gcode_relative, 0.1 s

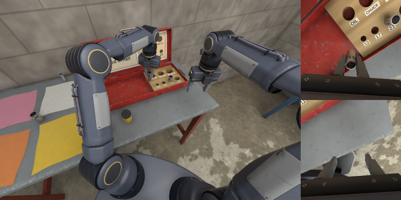R 473 -80 181, 0 0 -100, 34 -94 0, 69. L 563 185 135, -1 0 -100, -4 -100 0, 23. Base. Camera 45 22 591, 59 18 -79, 29 -96 0

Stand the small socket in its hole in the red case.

T2 G91 G1 X12.3 Y-16.3 Z-0.9 A0.0 B0.0 C0.0 S0.8
